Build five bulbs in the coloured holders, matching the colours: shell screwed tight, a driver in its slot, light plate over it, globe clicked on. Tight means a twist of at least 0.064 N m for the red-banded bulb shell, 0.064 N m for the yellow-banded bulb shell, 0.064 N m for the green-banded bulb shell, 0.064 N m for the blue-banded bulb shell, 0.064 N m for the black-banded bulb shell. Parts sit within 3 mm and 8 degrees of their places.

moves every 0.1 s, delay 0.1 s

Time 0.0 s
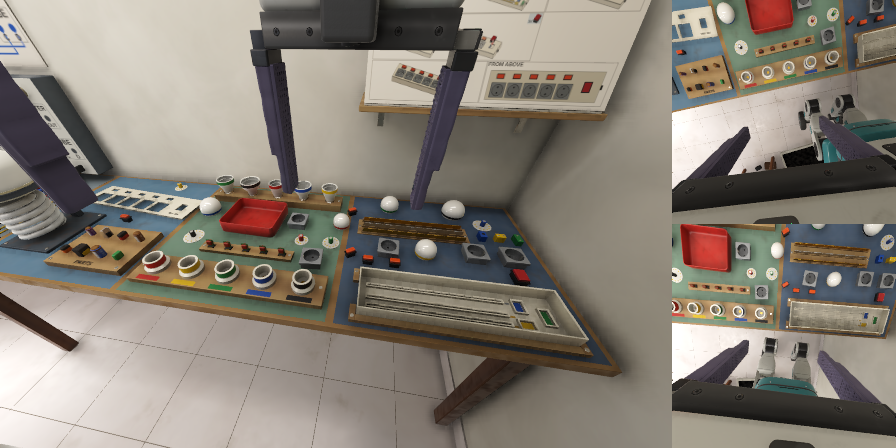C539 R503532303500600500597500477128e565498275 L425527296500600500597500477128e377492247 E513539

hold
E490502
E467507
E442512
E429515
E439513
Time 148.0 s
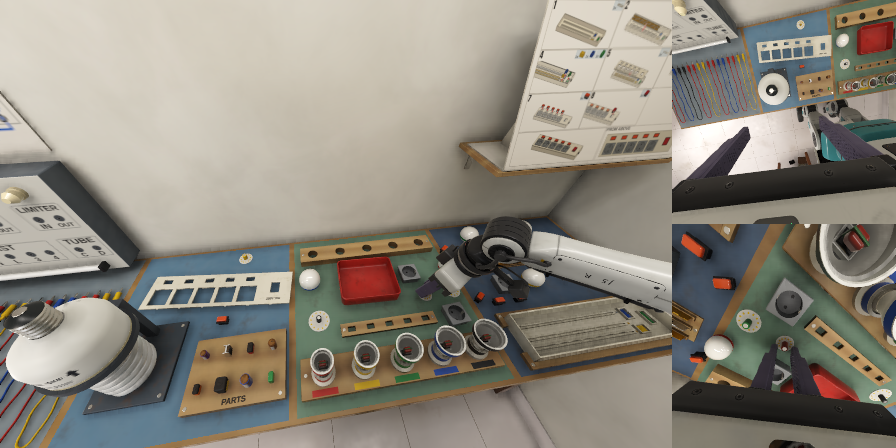C543 R557632329482595523421500438012e626555265 L407526269500600500600500510128e378490208 E494543

hold
hold
R500492500
R498482499
R492469495499500499500
R484460489
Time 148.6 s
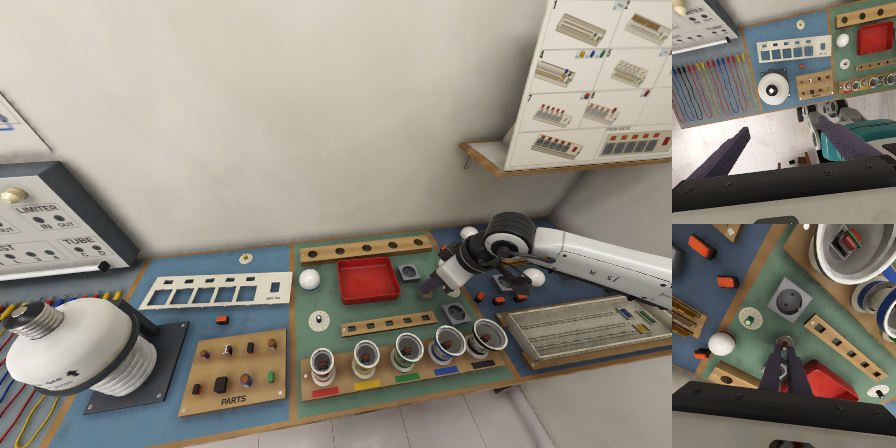C543 R556628329481595524421500439011e626554265 L407526269500600500600500510128e378490208 E494543

R474459482497500498500
R465464476496500497500e482498528
R459471472495500496500e474499536
R456477469494500495500e466501541
R455482469494500495500e459502542
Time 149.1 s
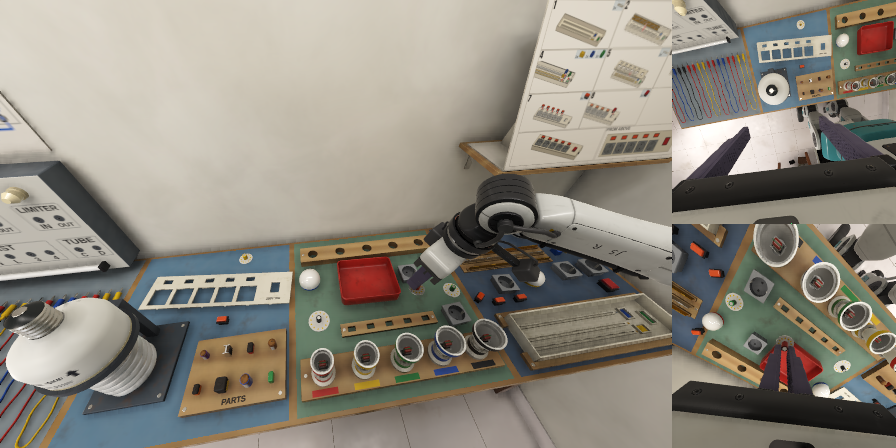C543 R538606317487598518421501439011e615552282 L407526269500600500600500510128e378490208 E494543

R454486468493500496500
R453489467493500496500e449497537
R452491467494500496500e447485534
R452495467494500496500e444478529
R453499467495500496500e441485522
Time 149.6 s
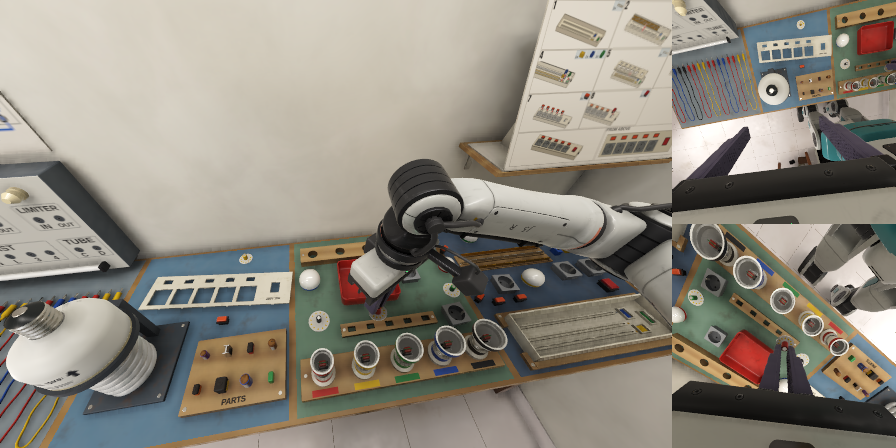C543 R512600299496600506421501439011e585547302 L407526269500600500600500510128e377490208 E494543

R455504469496500498500e446488515
R459509473496499499500e453489509
R472511482
R485511490
R495508496
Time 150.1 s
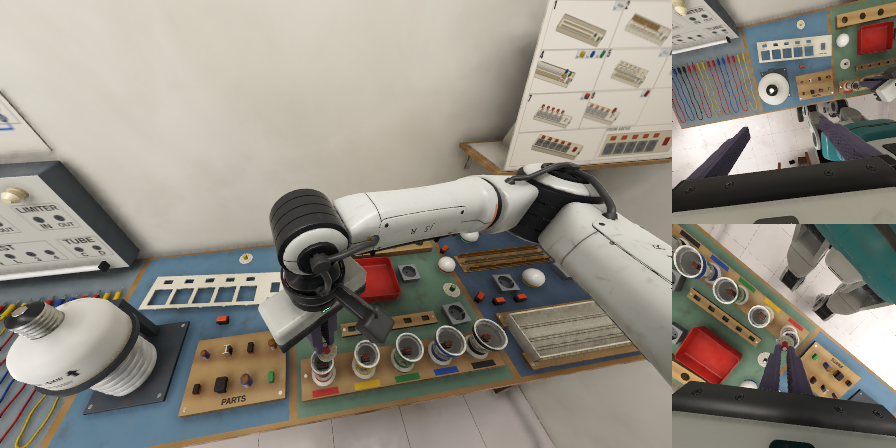C543 R493603286501600500421501438011e564543306 L407526269500600500600500510128e378490208 E494543

hold
hold
hold
hold
R500505501
R501510501
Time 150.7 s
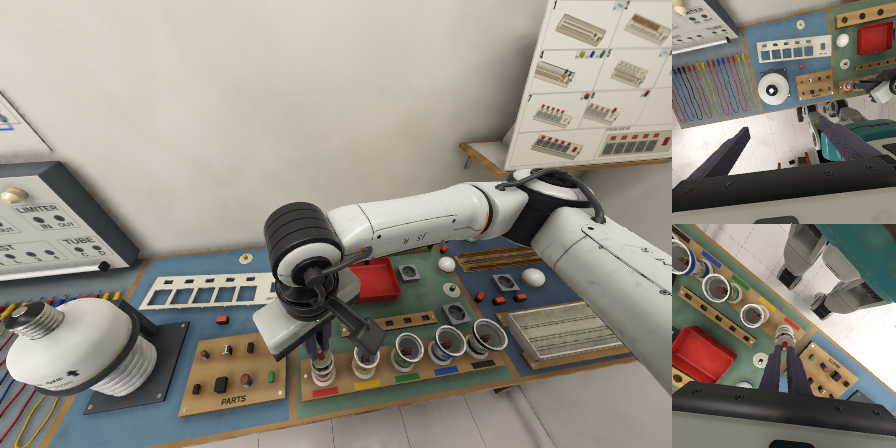C543 R491605285500600500421500438011e563544306 L407526269500600500600500510128e378490208 E494543

R501510501
R500508501
R499506501
R498503501
R498503502
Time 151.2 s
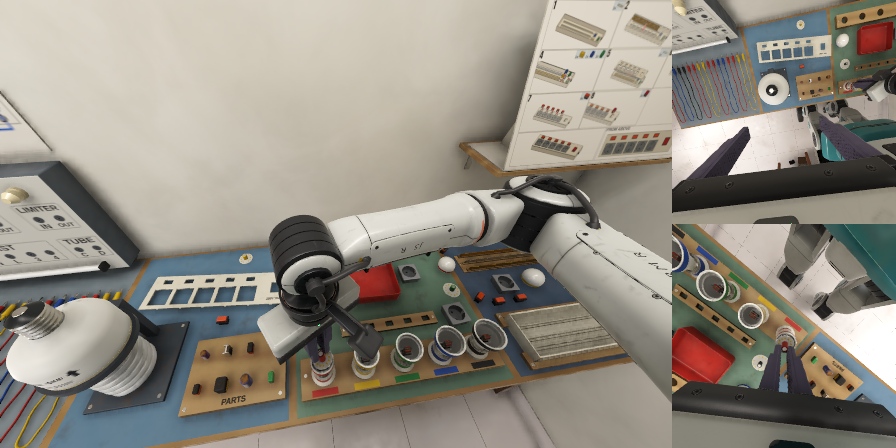C543 R491609285500600500421500438011e564547306 L407526269500600500600500510128e378490208 E494543

R499503502
R500504502
R501504500
R502504499
R503504498
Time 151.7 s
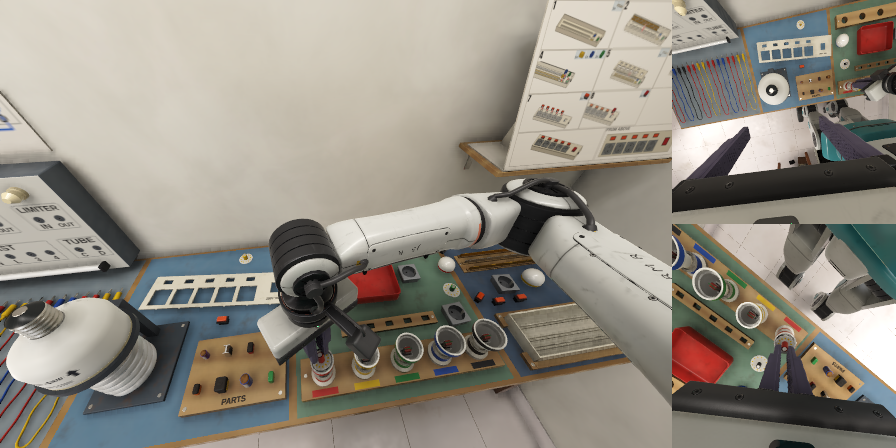C543 R491611285500600500421500438011e564548306 L407526269500600500600500510128e378490208 E494543

hold
hold
hold
R501502500500500499515
R501502500500500499508
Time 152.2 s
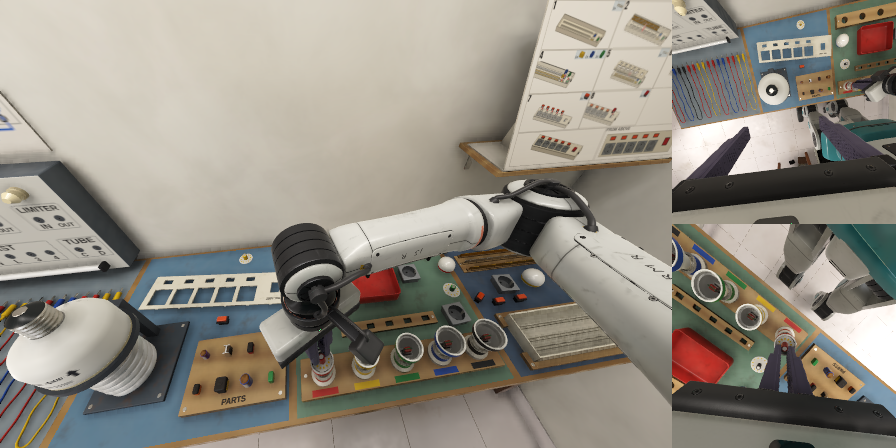C543 R492611285500600500421500438011e564548306 L407526269500600500600500510128e378490208 E494543

hold
hold
hold
hold
R500498500
R500492500
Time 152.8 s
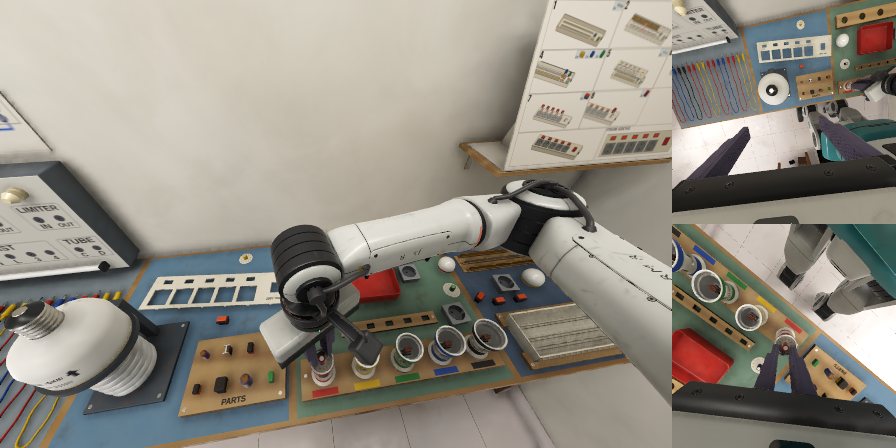C543 R492612285500600500421500438019e564548306 L407526269500600500600500510128e378490208 E494543

R499487501
R498487511503500502500
R497492523506500505500
R495505538510500508500
R493518550513500511506
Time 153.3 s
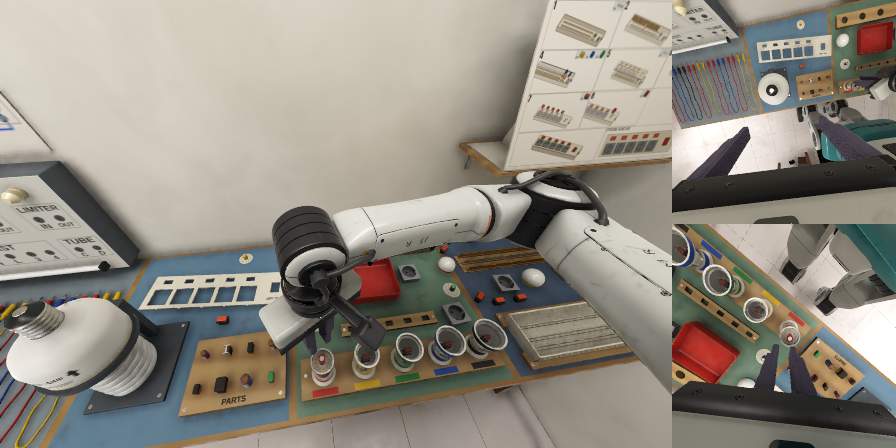C543 R491607290497600505421500438019e566545306 L407526269500600500600500510128e378490208 E494543

R493528548512500510500
R495532539510500508500
R497528524
R499520510
R500511503
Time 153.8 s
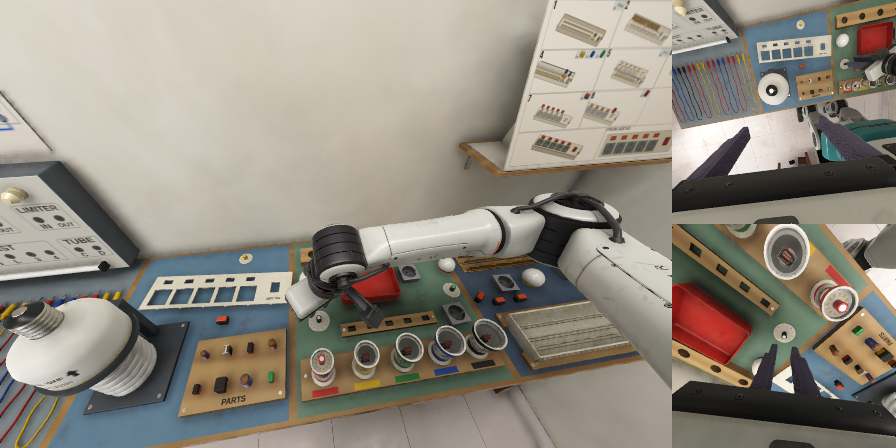C543 R488621312482596522421500438025e575553303 L407526269500600500600500510128e378490208 E494543

hold
hold
hold
hold
R499509500501500500500
R499518501
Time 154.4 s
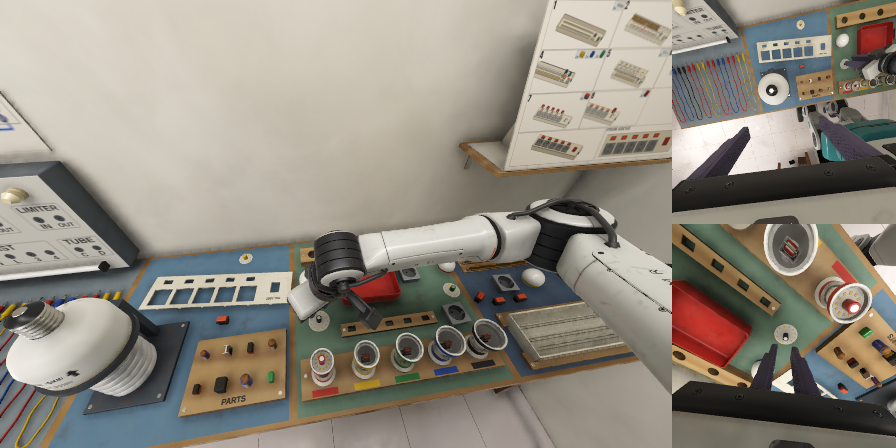C543 R488623312482596523421500438025e575554303 L407526269500600500600500510128e378490208 E494543

R500519501
R500515500
R500510499
R500505500
hold
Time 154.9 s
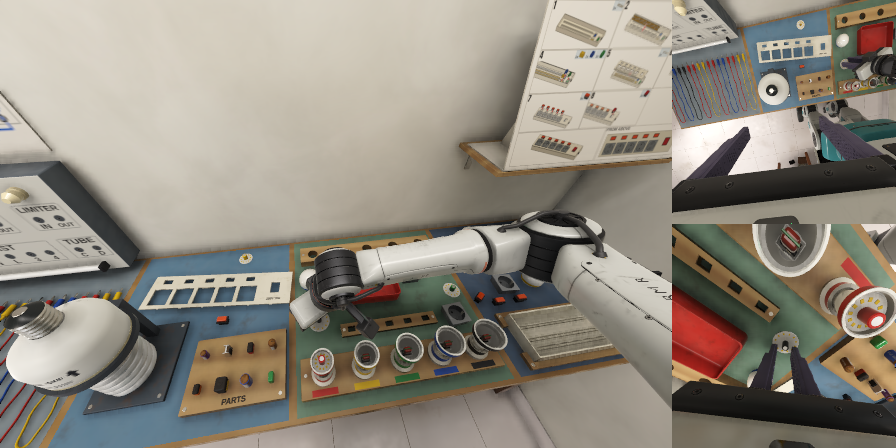C543 R488631312482596524421501438025e574558302 L407526269500600500600500510128e378490208 E494543

hold
R500500500500500501475
hold
R500500500500500500500
hold
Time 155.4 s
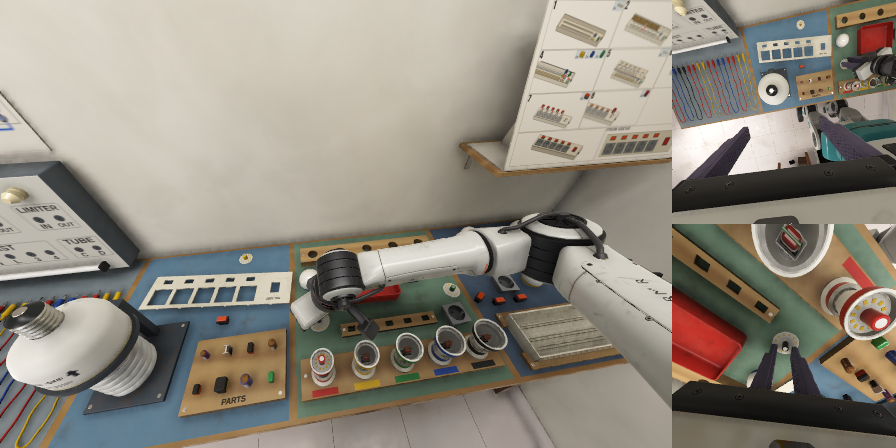C543 R488632313481595524421500438024e575559302 L407526269500600500600500510128e378490208 E494543

hold
hold
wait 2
R500491500
R502480499
R512466498499500499500e511479503
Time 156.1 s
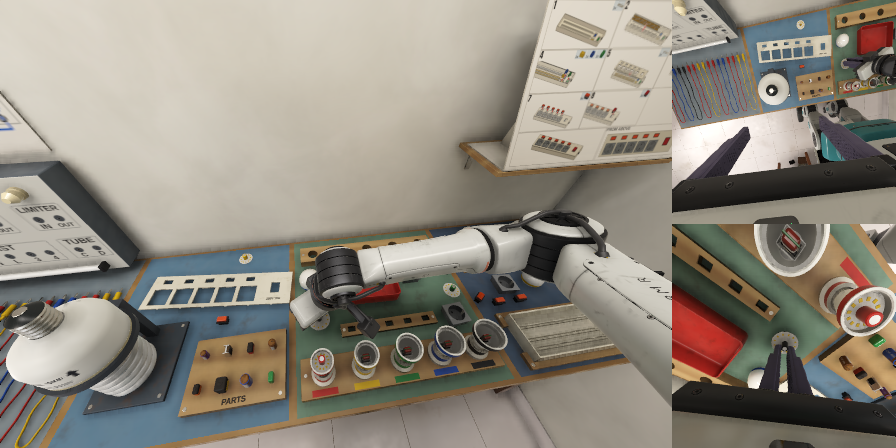C543 R488629312481595524421500438011e575558302 L407526269500600500600500510128e378490208 E494543

R523456496e521473501
R536456493497500498500e531473496
R546461491495500496500e539475491
R553467490494500495500e544478485
R557473489494500495500e546481479
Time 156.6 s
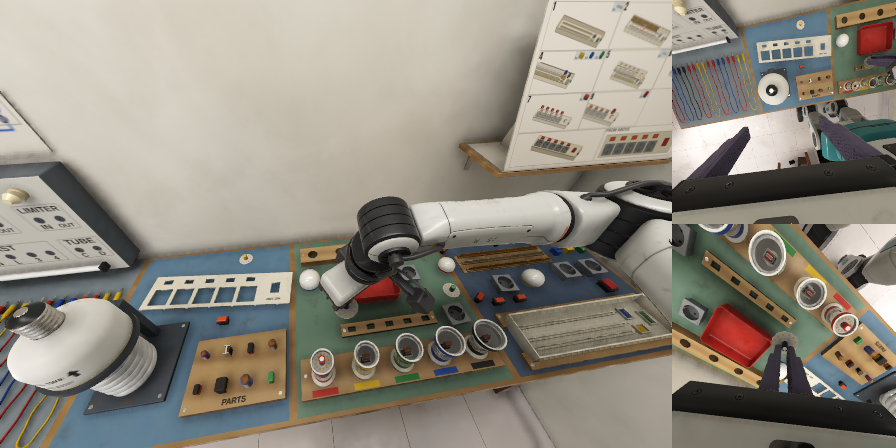C543 R506607309485597519421500438011e589545301 L407526269500600500600500510128e377490208 E494543

R559479488494500495500e547485473
R561483488494500495500e544486468
R562487488494500494500
R563490488493500494500
R564494488493500495500
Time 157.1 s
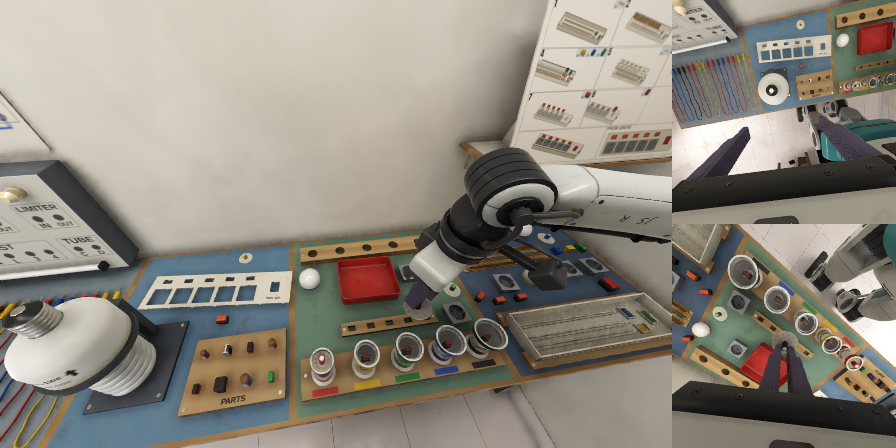C543 R543596302494600508421500438011e619536279 L407525269500600500600500510128e378490208 E494543

R563501488494500495500
R559510489496500496500
R552517490497500497500
R535519493498500498500
R516518497
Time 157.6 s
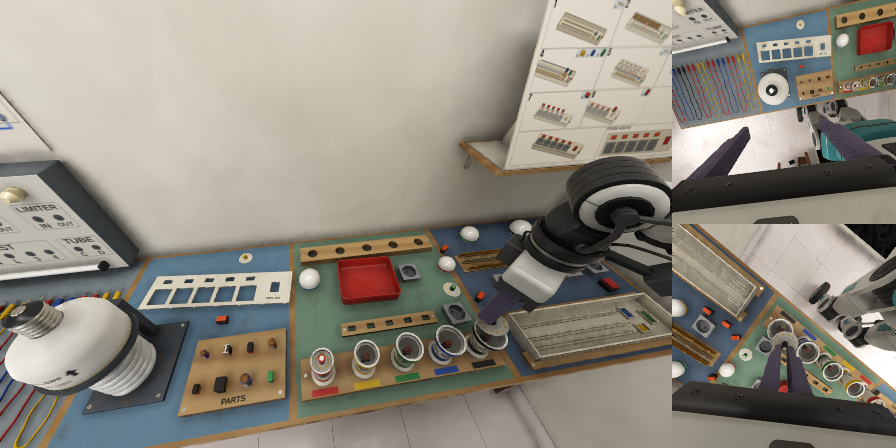C543 R571602296499600500421499438011e633537253 L407525269500600500600500510128e378490208 E494543

R505511500
hold
hold
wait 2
R500504501
R501509501
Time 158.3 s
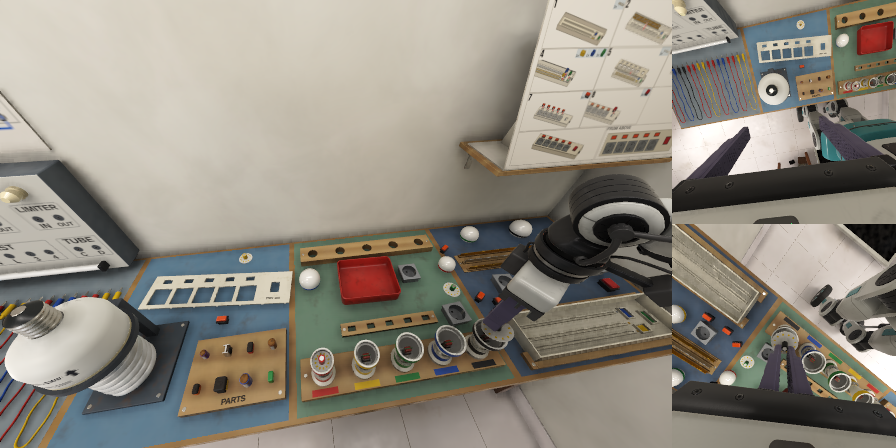C543 R573604296500600501421500438011e634537252 L407525269500600500600500510128e378490208 E494543

R501509501
R500507501
R499505500
R499504501
R498503502
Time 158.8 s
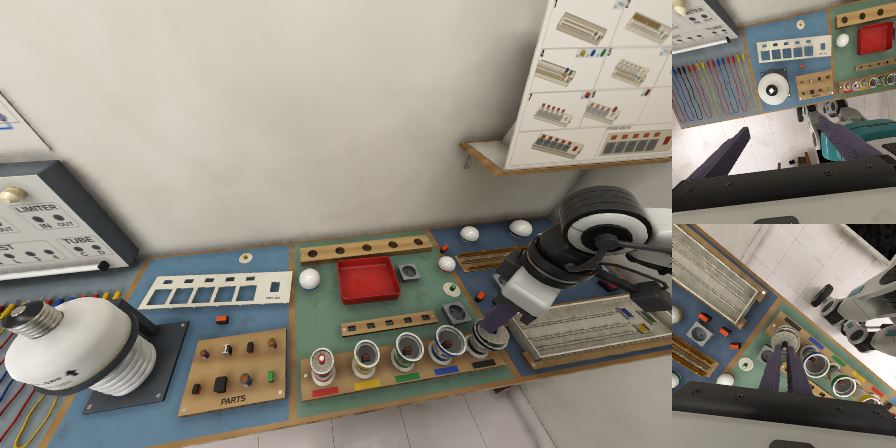C543 R573608297500600500421500438011e634538252 L407525269500600500600500510128e378490208 E494543

R498503502
R500504501500500500500
R501505500
R502505498
R503506498
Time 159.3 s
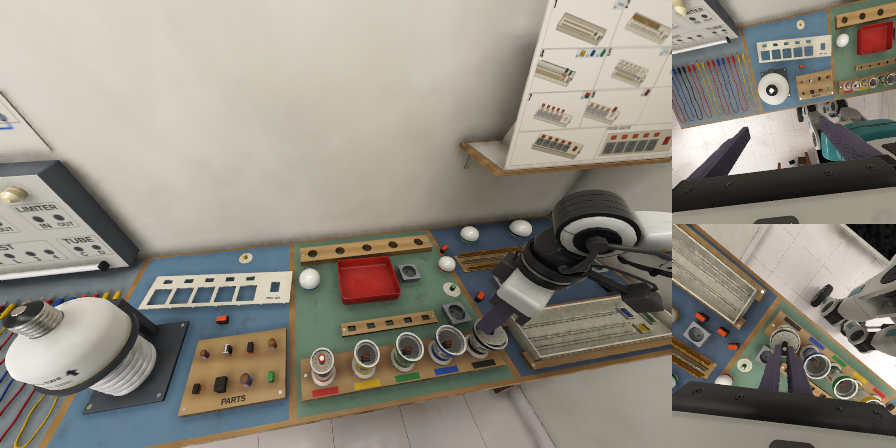C543 R572610297500600500421500438011e634538253 L407525269500600500600500510128e378490208 E494543

hold
R501502500
hold
hold
R501501500500500499514
R501501500500500499508
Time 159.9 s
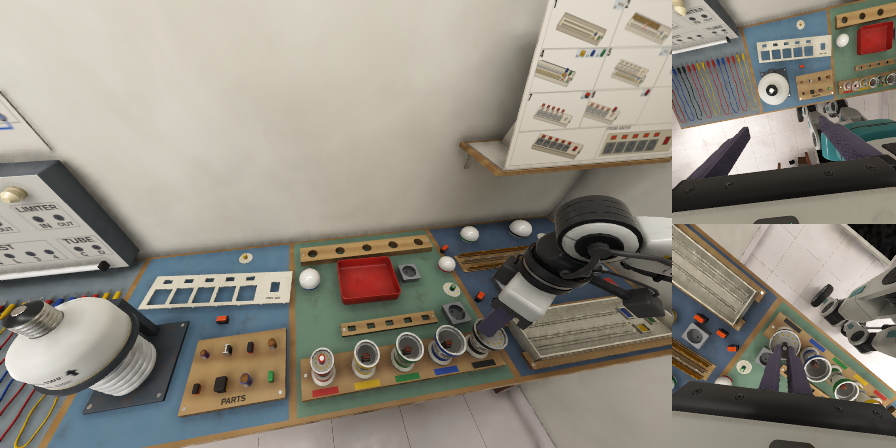C543 R573611296500600500421500438011e634538252 L407525269500600500600500510128e378490208 E494543

hold
hold
hold
hold
R500497500
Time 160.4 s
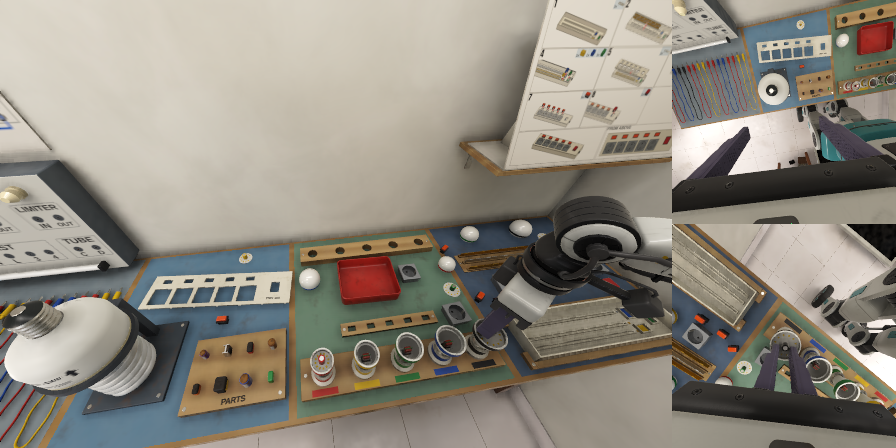C543 R573612296500600500421500438019e634538252 L407525269500600500600500510128e378490208 E494543

R500490500
R500486505500498500500
R500487512500493501500
R502493526500483500500e495497516
R503502540500472500500
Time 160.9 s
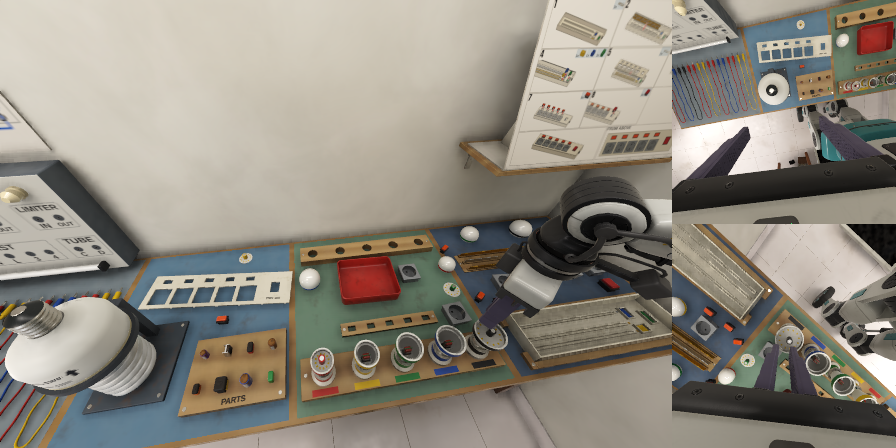C543 R573606300500600500427500432019e633538254 L407525269500600500600500510128e378490208 E494543

R503511548500465500506
R503519550500463500500
R503525546500468500500
R503530539501476500500
R502529527501486499500
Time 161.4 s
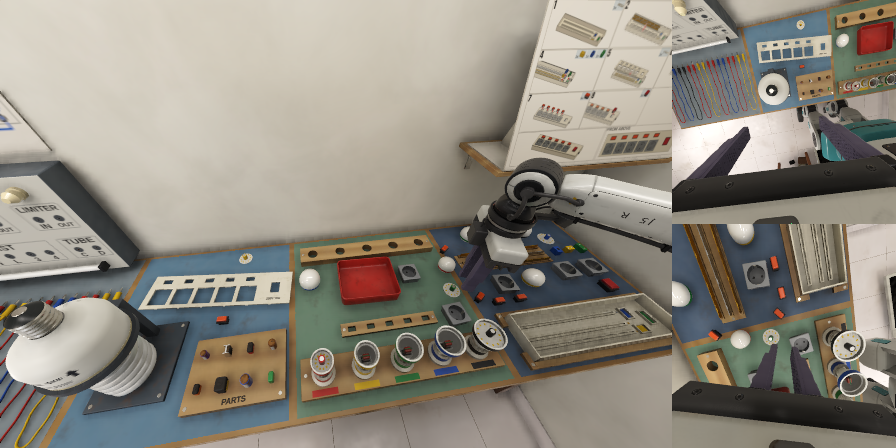C543 R575617327500600499483499401025e625542272 L407526269500600500600500510128e378490208 E494543

R501522514501494500500
R500514506
hold
R500501500
hold
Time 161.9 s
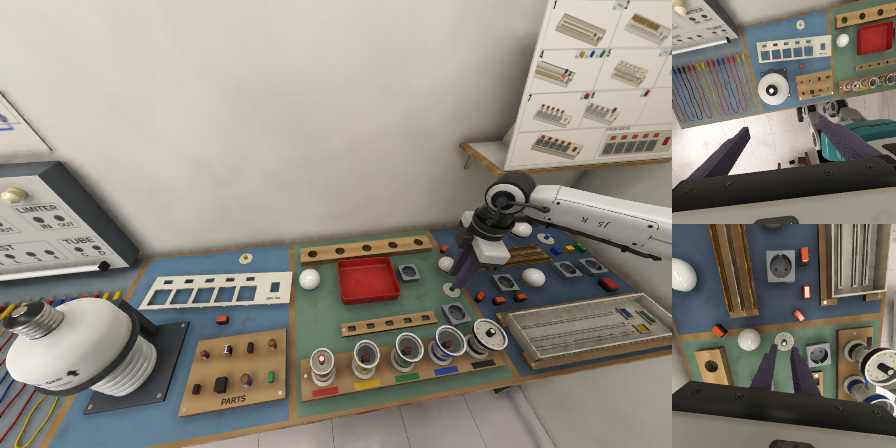C543 R575624331500600500488500401025e623544274 L407526269500600500600500510128e378490208 E494543

hold
hold
R500509500
R499517500
R499519500500500499500
R500516501
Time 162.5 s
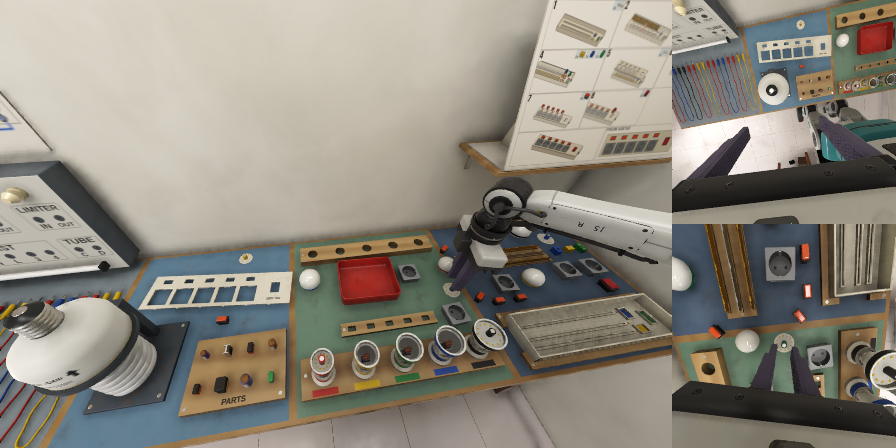C543 R575629331500600500488500401025e622546275 L407526269500600500600500510128e378490208 E494543

R500510500
R500505500
hold
hold
R500500500500500500475
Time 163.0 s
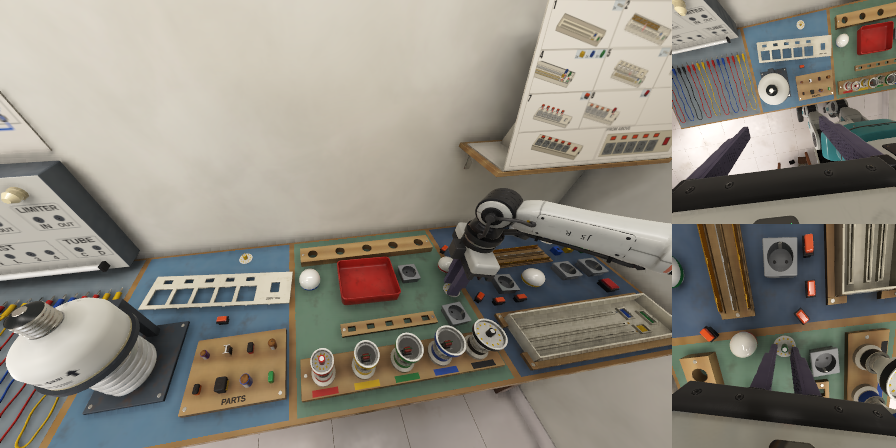C543 R575633331500600500488500401025e621547275 L407526269500600500600500510128e378490208 E494543

hold
hold
hold
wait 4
R500491500
R499480498e504490497
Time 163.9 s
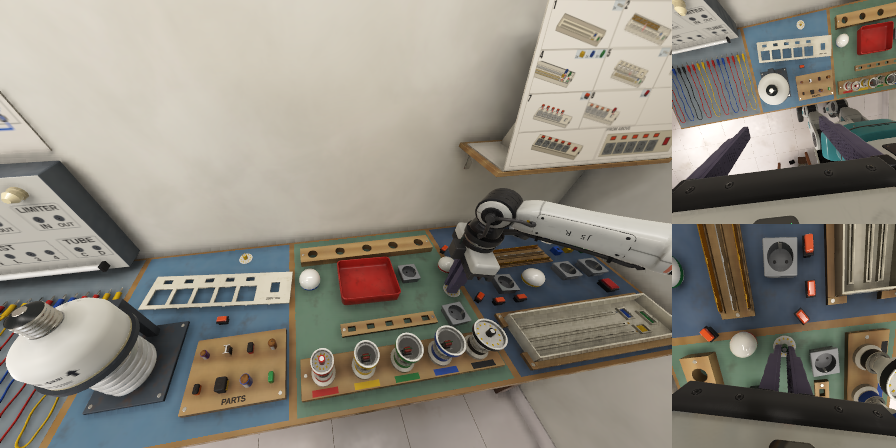C543 R575632331501600500488500401011e621547275 L407526269500600500600500510128e378490208 E494543

R493466493501497501500e506485495
R485455485500493503500
R475455475499487505500
R467461467499481507500
R462469461498477509500
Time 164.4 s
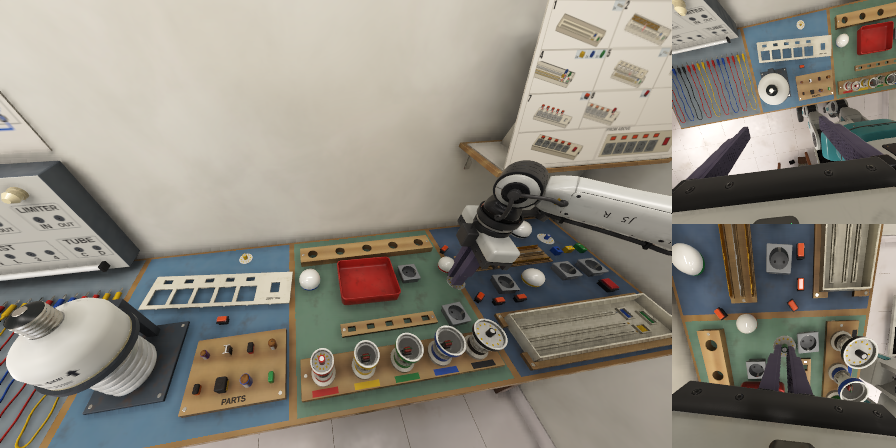C543 R569614325496600501499501400011e625541272 L407526269500600500600500510128e378490208 E494543

R458475457497474510500
R456482455496473510500
R455489453495473510500
R456497453494476509500
R460503458495480507500e488505517
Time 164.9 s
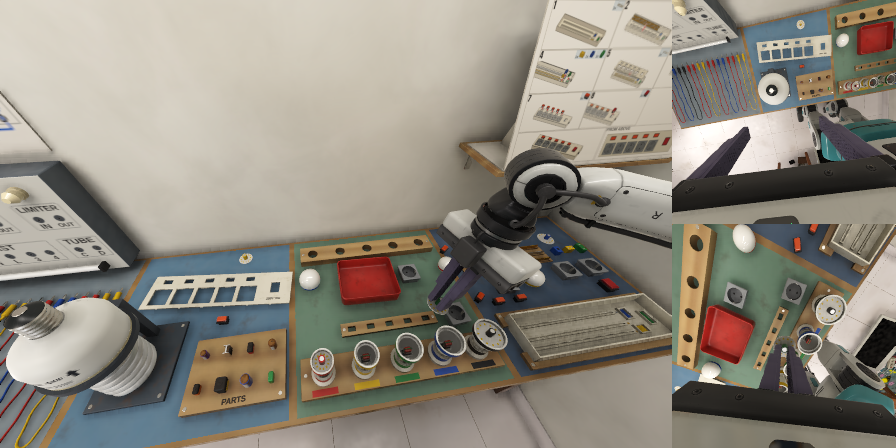C543 R544601299480597489550501413011e623540273 L407526269500600500600500510128e378490208 E494543

R472508471497488504500e490502514
R485511484498496502500e494505507
R494508493e498504502
hold
hold
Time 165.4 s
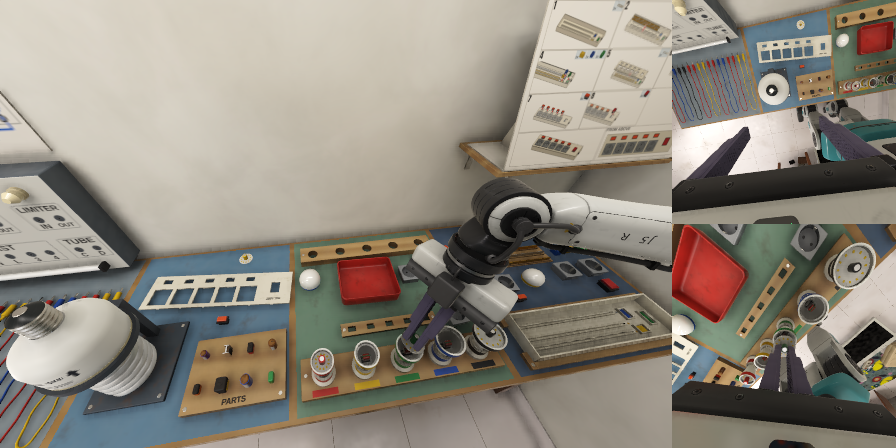C543 R533605288477596482562500421011e620542277 L407526269500600500600500510128e378490208 E494543

hold
hold
R499505500
R498509500
R499509500
R500507500
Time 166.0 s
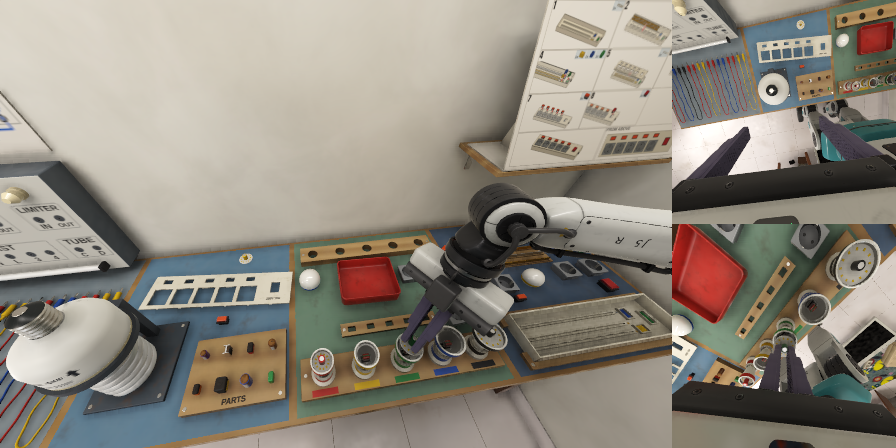C543 R533607288477596482562500421011e620543278 L407526269500600500600500510128e378490208 E494543

R501505500
R502504501
R502503502
R501503502
R500503500
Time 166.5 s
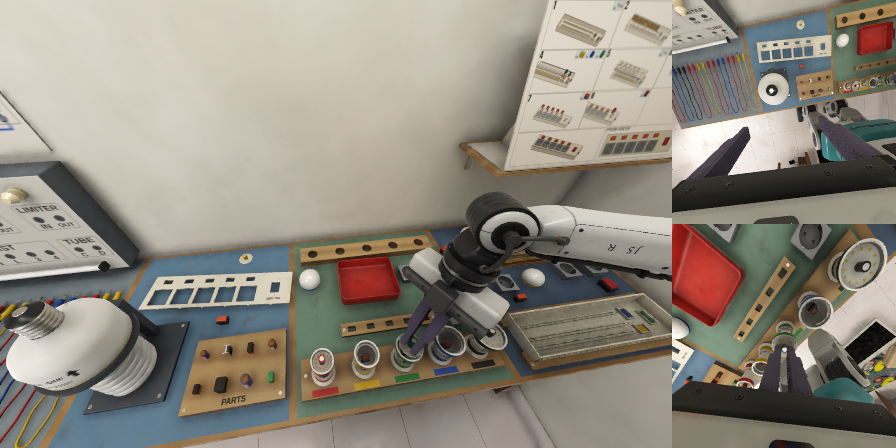C543 R533610288477596482562500421011e620543277 L407526269500600500600500510128e378490208 E494543

R499504500
R497504499
R497505498
R498504498
hold
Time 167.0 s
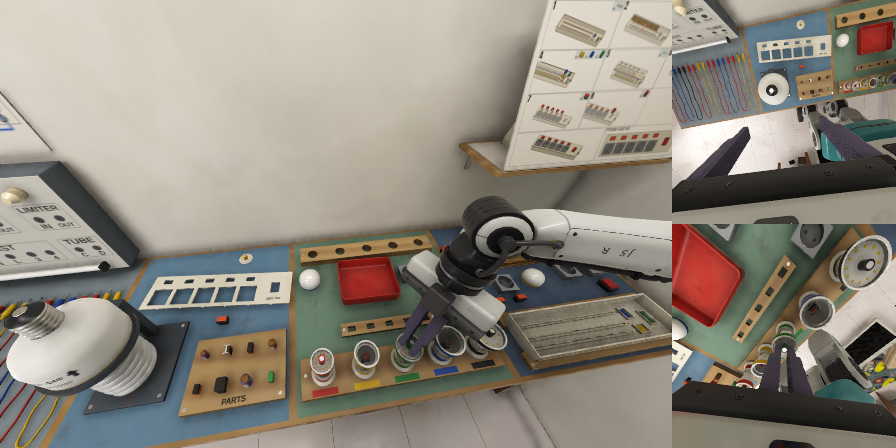C543 R533611288477596482562500421011e620544278 L407526269500600500600500510128e378490208 E494543

hold
R499501499500500501514
R499501499500500501508
hold
R499502499499500500500
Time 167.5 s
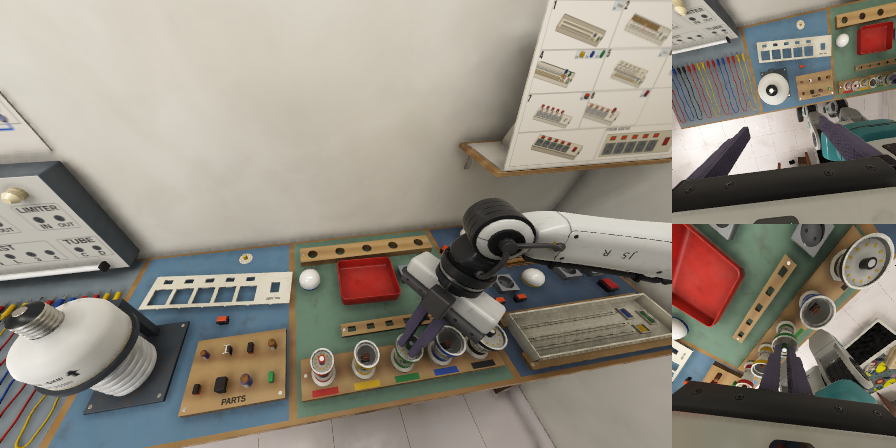C543 R532611288477596483561501421012e620544277 L407526269500600500600500510128e378490208 E494543

R500501500
hold
R500495500
R500487500
R492482505500502501500
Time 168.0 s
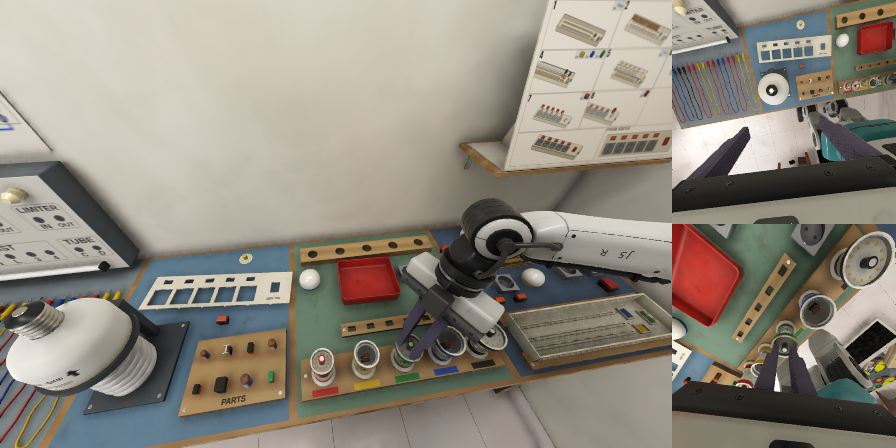C543 R532611287477596482561500421019e620544278 L407526269500600500600500510128e378490208 E494543

R479481513499505502500
R465484522497510504500
R453488531496517506500
R446493535496521509506
R443497536496523510500e473505521
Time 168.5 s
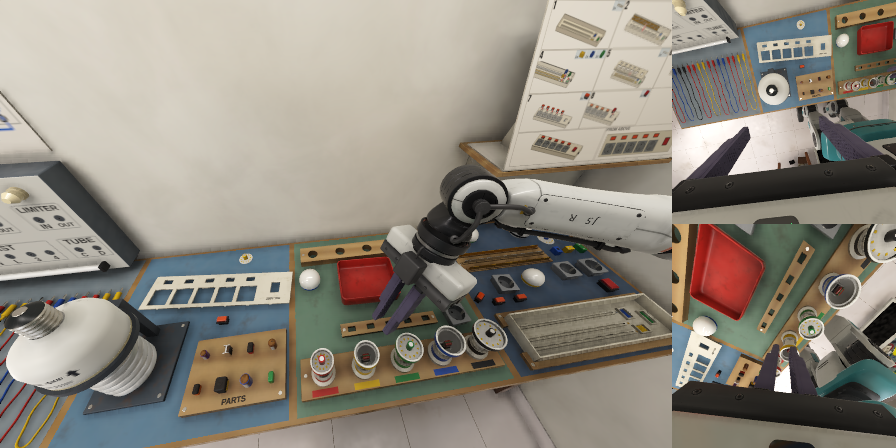C543 R518602297469593482548500412019e611544287 L407526269500600500600500510128e378490208 E494543

R443500537497524511500e473507518
R444501538499524512500
R445503539500524512500
R445505539500524511500
R445506539501524511500
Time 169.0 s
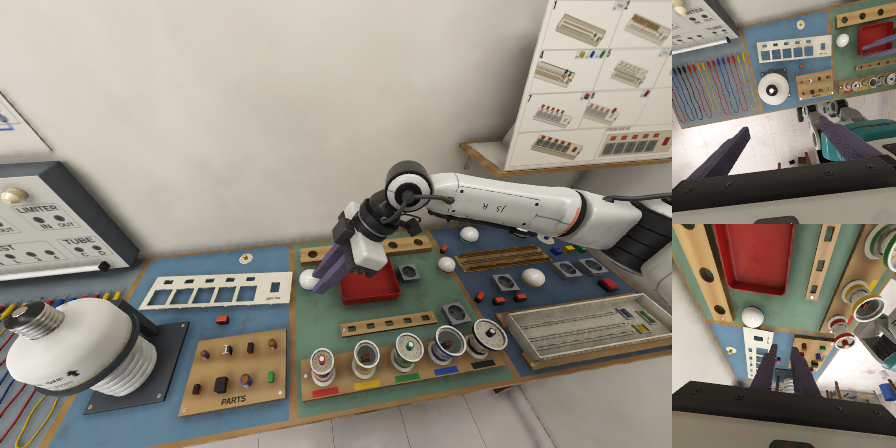C543 R484602320444583499501500400025e591550299 L407526269500600500600500510128e378490208 E494543

R446507540503524511500
R447509540504523511500
R448511540504522511500
R449513539505521510500
R450515539506520508500
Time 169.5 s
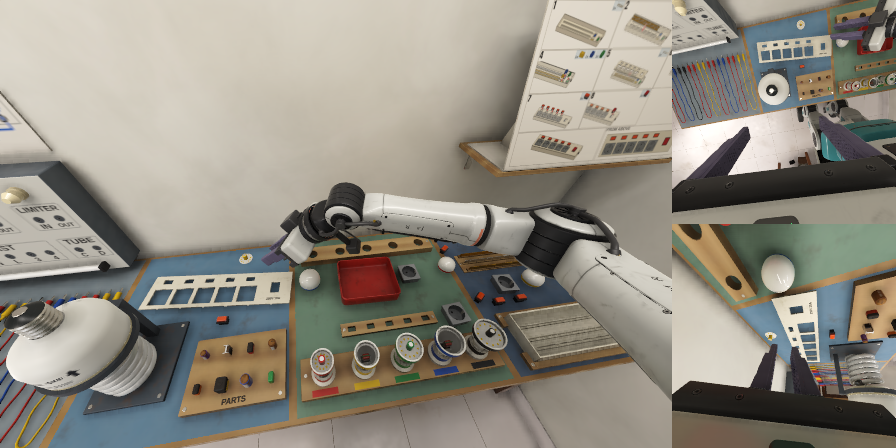C543 R454607342435571528459499409025e568560302 L407526269500600500600500510128e378490208 E494543

R453519536505517507500
R457524532504512505500
R467526524503507503500
R482523514
R494516506
